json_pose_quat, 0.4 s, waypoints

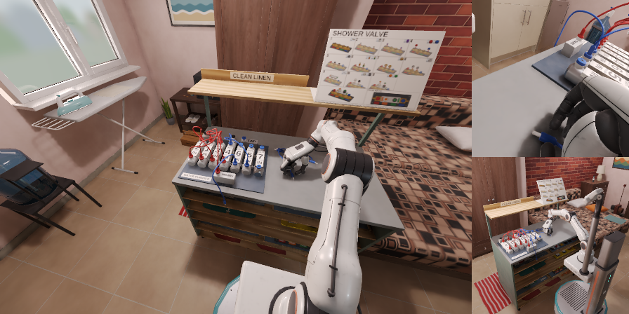R 645 4 867, -24 -5 -97, -28 96 2, 11, tips 24 44 154, 25 90 157, 9 62 105, -14 57 94, -30 55 85. Base. Head 14 43. Camera 23 175 1541, 71 17 -69, 23 -97 0
{"arm": {"position": [0.645, 0.004, 0.867], "rotation": [0.122, 0.140, -0.983, 0.007], "gripper": 0.011, "thumb": [0.024, 0.044, 0.154], "index": [0.025, 0.090, 0.157], "middle": [0.009, 0.062, 0.105], "ring": [-0.014, 0.057, 0.094], "little": [-0.030, 0.055, 0.085]}, "base": [0.000, 0.000, 0.000], "head": [0.236, 0.757]}

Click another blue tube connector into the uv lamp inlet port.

{"arm": {"position": [0.645, 0.004, 0.864], "middle": [0.009, 0.062, 0.104]}}
